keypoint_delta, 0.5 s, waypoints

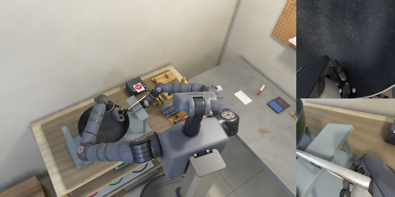R -22 1385 976, -20 68 -71, -70 40 59, 0, tips 18 41 105, 19 55 107, 7 45 63, -11 43 56, -22 42 51. L -127 1309 901, 71 53 46, 12 -74 66, 4, tips 18 -33 106, 18 -60 108, 6 -43 73, -10 -41 64, -21 -39 58. Base. Camera 1478, 1 78 62, 100 -2 0

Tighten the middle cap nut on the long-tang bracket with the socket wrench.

R534488461424532574429516583t504522485i509470466r501499500l500500500 L500500499501497503500504497t500500500i500500500m500500500r500501501l500500501 B500500500
